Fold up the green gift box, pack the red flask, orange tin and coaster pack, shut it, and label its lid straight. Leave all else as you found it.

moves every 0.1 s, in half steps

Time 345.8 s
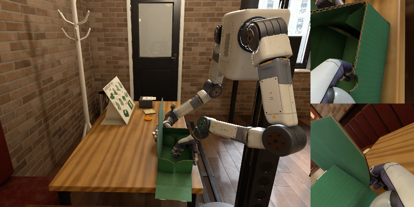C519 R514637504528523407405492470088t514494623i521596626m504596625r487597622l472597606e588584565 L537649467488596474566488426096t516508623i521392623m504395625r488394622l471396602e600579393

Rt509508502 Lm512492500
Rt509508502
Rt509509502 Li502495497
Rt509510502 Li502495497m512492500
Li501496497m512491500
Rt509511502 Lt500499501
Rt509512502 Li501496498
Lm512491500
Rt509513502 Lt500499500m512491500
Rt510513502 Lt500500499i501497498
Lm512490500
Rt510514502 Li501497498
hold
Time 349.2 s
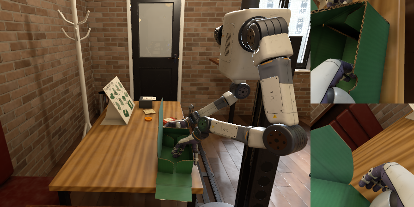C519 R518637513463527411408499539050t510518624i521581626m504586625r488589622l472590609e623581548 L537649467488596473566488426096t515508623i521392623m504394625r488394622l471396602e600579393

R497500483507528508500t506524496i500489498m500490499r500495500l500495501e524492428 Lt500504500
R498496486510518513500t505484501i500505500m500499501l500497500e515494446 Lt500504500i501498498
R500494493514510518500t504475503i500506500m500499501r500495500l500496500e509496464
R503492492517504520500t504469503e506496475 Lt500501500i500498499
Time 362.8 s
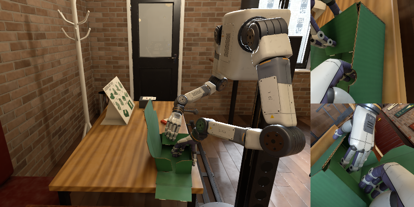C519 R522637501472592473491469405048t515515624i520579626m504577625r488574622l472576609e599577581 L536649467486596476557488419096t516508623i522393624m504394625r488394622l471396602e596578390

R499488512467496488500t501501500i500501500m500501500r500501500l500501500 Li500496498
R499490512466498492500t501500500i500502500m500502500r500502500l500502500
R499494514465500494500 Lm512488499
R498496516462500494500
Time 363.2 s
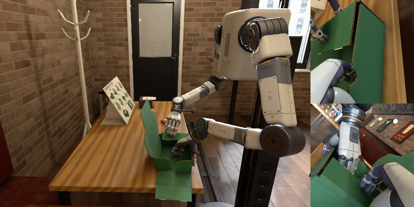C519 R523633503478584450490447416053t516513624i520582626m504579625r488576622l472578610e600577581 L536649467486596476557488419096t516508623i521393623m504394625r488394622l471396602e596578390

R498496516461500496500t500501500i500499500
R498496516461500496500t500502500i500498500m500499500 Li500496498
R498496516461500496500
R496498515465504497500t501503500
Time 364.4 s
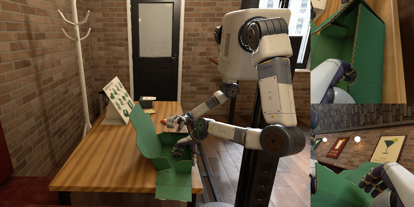C519 R524630509454542422467410471049t516515624i520580626m504579625r488576622l472578610e613582559 L536649467486596476557488419096t516508623i521392623m504394625r488394622l471396602e596578390

R496504509482528491500r500501500l500501500
R496504509479524485500t501501500e521498471 Li500496498
R493504510477520478500t501500500e521496478
R491504508476518475500t501499500i500501500m500501500e520496480 L510538497486500485500
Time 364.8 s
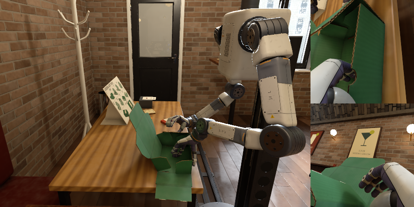C519 R524630511444536426454411492049t516516623i520580626m504579625r488576622l472579610e618582552 L536649467486596476557488419096t516508623i521392623m504394625r488394622l471396602e596578390

R490506510476518475500i501500500m500500499 L512538497486494485500
R492506511476518475500t502498501i500501500m500501500r500501500l500501500 L514538498486492485500m511488499
R493506510476518475500t502499501r500501500l500501500 L514538498486490482500
R491504508477516473500t502497501i500502500m500502501r500502500l500502500 L512538497486494482500
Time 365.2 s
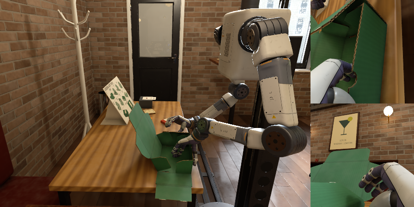C519 R523631513440534427439421513051t516513624i520580626m504580625r488577622l472579610e622581547 L537649467487596475563488423096t516508623i521392623m504392625r488394622l471396602e598579392

R488506509477514473500t502499500i500501500m500501500r500501500l500501500
R486508509476510472500t501495500i500504500m500505500r500508500l501505500 Li501497498
R483510510477508471500t500498500i500501500m500501500r500505500l500505500
R480510510477506471500t500493500i501505500m500505500r500508500l501506500e506496515 Lm511491500
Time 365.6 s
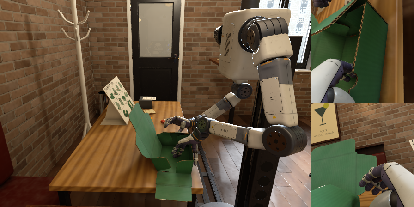C519 R521632515442534426427439530058t516510624i520583626m504583625r487583622l472584610e625580545 L537649467488596475564488424096t516508623i521392623m504392625r488394622l471396602e599579392

R480510510477506471500t500496500i501501500m500501500r500502500l500504500e505496514
R482510511477506471500t500492500i501505500m500506500r500506500l500505499e504498508
R482512511475506469500t500496500i500501500m500502500r500501500l500502499e504498505 Lm511492500
R481512509479502472500t500492500i500506500m500507500r500506499l500505498e499500514 L509538494i500497498
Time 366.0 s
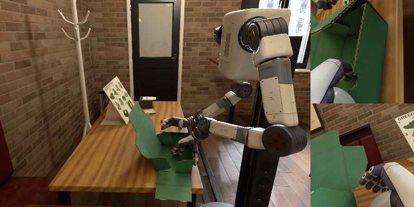C519 R518633517446533423417462542069t515503624i521587626m504587625r487588622l472589609e626579548 L537649467488596475564488424096t516508623i521392623m504392625r488394622l471396602e599579392

R480510507481498476500t500495500i500503500m500503500r500502499l500503499e493500522 Li500497498
R476508505485494479500t500492499i500507500m500507500r500507500l500507498 Li500497498
R475508504487492483500t501494499i500504500m500504500r500504500l500506498 Li501498498
R475510504489488484500t501493499i500506500m500506500r500506500l500506497 Lm511493500
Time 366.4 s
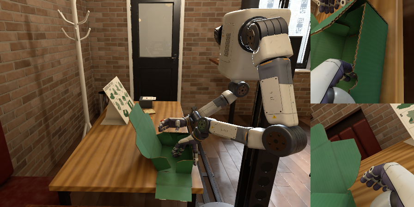C519 R515635518454531417411480542084t514494623i521594626m504594626r487594622l473594607e623580555 L537649467488596475564488424096t516508623i521392623m504392625r488394622l471396602e599579393

R475510504489486484500t502497500i500503500m500503500r500503500e467504541 Lm510493501
R475510504489486484500t502495500i500505500m500505500r500506500l499505498e466504532
R476510502489488484500t502498500i500502500m500503500r500503500l499505498e467504528 Lm510493501
R476510502489488484500t502496499i500505500m500506500r500506500l499506497e464504528
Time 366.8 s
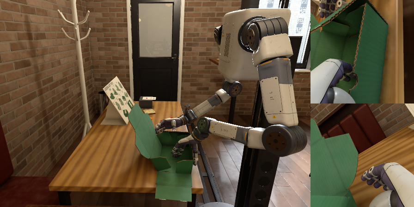C519 R511636518465528411406493534096t515488623i521599626m504599626r487600622l472598606e616581562 L537649467487596475564488424096t516508623i521393623m504393625r488394622l471396602e599579393

R476510502489488484500t502499500i500503500m500503500r500503500e464504525 Lm510493500
R474508498489482484500t501498499i500504499m500504500r500504500l500504498e453502533 Lm510494500
R475506494491476486500t501500500e441498546 Li500497498
R479504495494478491500t500502500e447496541
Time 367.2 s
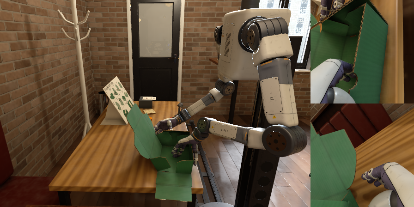C519 R507637517480524405402505522096t516485622i521601626m504603626r487604622l472602604e606581570 L537649467488596475564488424096t516508623i521393623m504392625r488394622l471396602e599579393

hold
Rt501504501 Lm510494501
Lm510494501
Rt501504502 Li501496498
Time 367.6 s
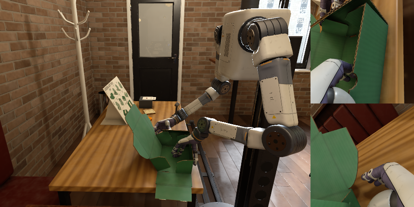C519 R507637516485524404402507517096t516487622i521600626m504604626r487604622l472603603e602581572 L537649467488596475564488424096t516508623i521393623m504393625r488394622l471396602e599579393

hold
R490504497498492496500t500502501i500505498m500502499r500501500l500501499
R483504490496478492500m500502500
R475504487494468488500t500499500i500506498m500502500r500502500l500502499 Lm510495502
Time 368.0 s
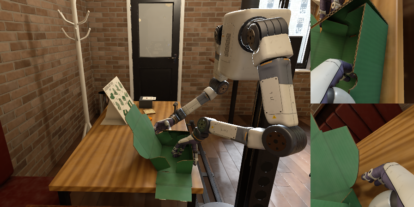C519 R506637515493523403401509509096t515489623i521601626m504605625r487605622l472602604e598580574 L537649467488596475564488424096t516508623i521392623m504392625r488394622l471396602e599579393

R475506487494466488500
R480506490494472491500
R488504496 Lm510495501
hold
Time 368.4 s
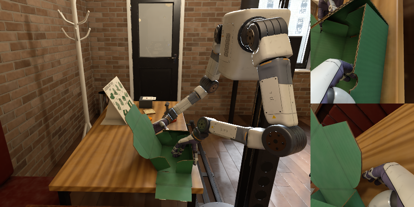C519 R503638513513519403402515490096t515487623i521604625m504606625r487607622l472605602e584579576 L537649468487596475564488424096t516508623i521393624m504393626r488394622l471396602e599579393

R497502500501500498500 L510540493486500482500
Li500495497m510495500
hold
hold
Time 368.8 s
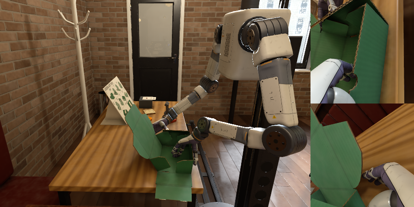C519 R503638513513519403402516490096t515488623i521604625m504606625r487607622l472605602e584579577 L537649468488596475564488424096t516508623i521392623m504393625r488394622l471396602e599579393

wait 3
Lm509496501
hold
hold
Li501496498
Lm509497502
Rt502501500
hold
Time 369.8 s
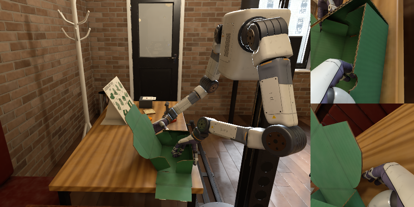C519 R503638513513519403402516490096t515488623i521604625m504606625r487607622l472605602e584579577 L537649468488596475564488424096t516508623i521392623m504393625r488394622l471396602e599579393

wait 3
Rt501501500
Rt501500500 Lm509497502
Rt501499499
Rt501496498
hold
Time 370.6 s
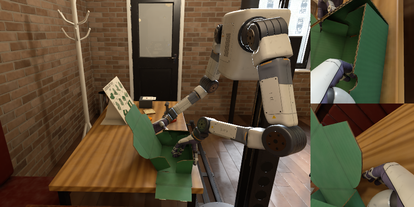C519 R503638513513519403402516490096t516487622i521604625m504606625r487607622l472605602e584579577 L537649468488596475564488424096t516508623i521392623m504393625r488394622l471396602e599579393

hold
hold
Rt500499500
hold
Rt499500500
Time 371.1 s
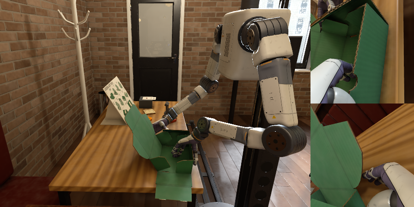C519 R503638513513519403402516490096t515484621i521604625m504606625r487607622l472605602e584579577 L537649468488596475564488424096t516508623i521392623m504393625r488394622l471396602e599579393

hold
hold
hold
Rt500499500e504504491
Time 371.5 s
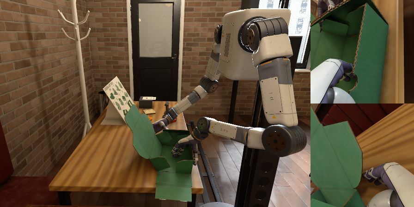C519 R503638513513519403402516490096t515484620i521605625m504606625r487607622l472605602e584579577 L537649468488596475564488424096t516508623i521392623m504393625r488394622l471396602e599579393

Re511510478
Rt500500499e515514469 Li501495497m509498502
Rt500501500e516516465
Rt500501500e515514464
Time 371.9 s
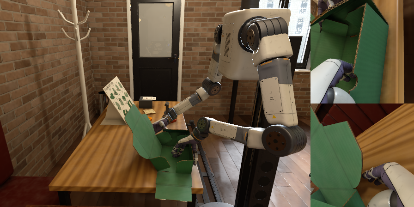C519 R503638513513519403402516490096t514484620i521605625m504606625r487607622l472605602e587582571 L537649468488596475564488424096t516508623i521392623m504393625r488394622l471396602e599579393

Rt501500500
Rt500499500 Lm509498503
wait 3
Rt501500500
Rt501505502i500499500m500498500r500498500l500498501 Li500496498
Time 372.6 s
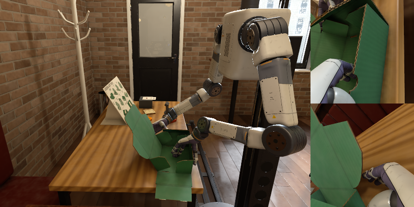C519 R503638513513519403402516490096t514483620i521604625m504606625r487607622l472605602e588583569 L537649468487596475564488424096t516508623i522391623m504394626r488394622l471396602e599579393

R500504500498496499500t501510504i500497501m500499500 Lm509496501
R504504495500490497500t501515505i500496501m500498500r500495500l500497502 L512540491486500482500i500497498
R506504492498488496500t500522506i500493502m500495501 Li500501500
R506504492498486496500t500524505i500491502m500493501r500495500l500496502 L510540493486500482500
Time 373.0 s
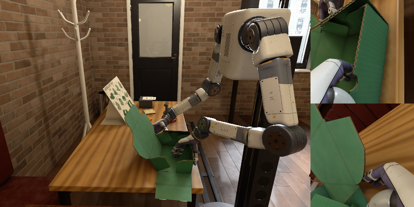C519 R505638512520518404403517483084t515500626i521595627m504602626r487601622l472601604e586582569 L537649468487596475564488424096t516508623i521394624m504394626r488394622l471396602e599579393

R508504493497486498500t501524503i500491502m500493501 Li500501500
R509502494499488502500t501522500i500491501m500494500r500497500 Lm509496501
R512502494498492509500t501515499r500498500l500499501
R518500496500494517500t501514498i499493500m500496499 Lm509496500
